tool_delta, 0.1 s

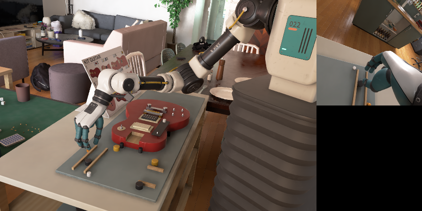R -181 496 785, 1 100 0, -60 1 -80, 22, tips 15 28 124, 24 65 125, 6 66 125, -10 40 66, -21 39 60. Base. Camera 604, 3 40 92, 100 -9 0

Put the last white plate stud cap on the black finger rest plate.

R500500500500500500500t500501500i500500500m500501500l500501499 B499500530
